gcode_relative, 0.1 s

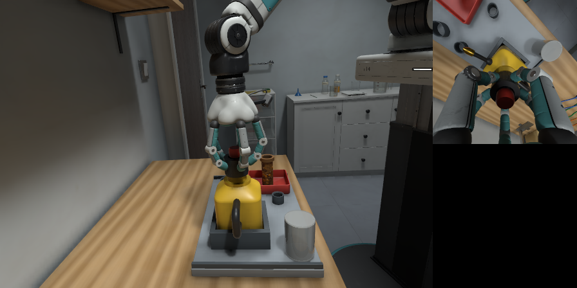R 670 167 207, 0 0 -100, 55 84 0, 45, tips 0 -30 145, 29 -9 145, 19 25 145, -18 25 145, -29 -9 145. Camera 803 677 415, -17 -94 -30, -97 21 -9

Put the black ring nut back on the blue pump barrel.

G91 G1 X0.0 Y0.0 Z0.0 A0.0 B0.0 C-10.8 S30.8
